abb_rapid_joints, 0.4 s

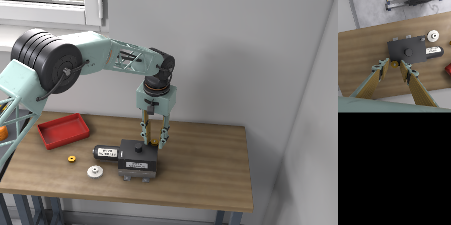R joints 33 55 68 0 56 165, 846 -534 122, 0 0 -100, 31 95 0, 44. Torso joints 143. Camera -290 -601 1237, 76 1 -65, 6 -100 5
MoveAbsJ [33.2,55.3,68.3,0.0,56.4,164.8], vmax, fine, tool0;
g_MoveTo 44.0;
Set_torso [143.2];

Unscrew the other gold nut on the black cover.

MoveAbsJ [33.2,55.4,68.3,0.0,56.6,164.9], vmax, fine, tool0;
g_MoveTo 4.0;
